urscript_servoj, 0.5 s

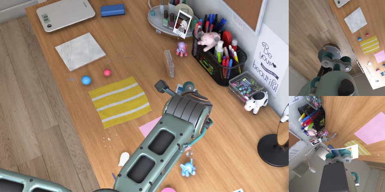R joints 111 93 71 84 47 -21 0, 518 -631 925, 70 28 -66, -70 13 -70, 0. L joints 144 -15 39 67 42 -72 -1, 556 -31 1124, 0 0 -100, 0 -100 0, 40. Torso joints 605. Camera -65 -769 1707, 55 25 -79, 33 -94 -7
servoj([1.9396, 1.6264, 1.2360, 1.4673, 0.8270, -0.3734, -0.0010]) # right
rq_move(255) # right
servoj([2.5185, -0.2594, 0.6763, 1.1633, 0.7296, -1.2627, -0.0130]) # left
rq_move(0) # left
set_torso([0.605])

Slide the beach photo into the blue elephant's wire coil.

servoj([1.9495, 1.7085, 1.3087, 1.2846, 0.9214, -0.7706, -0.4327]) # right
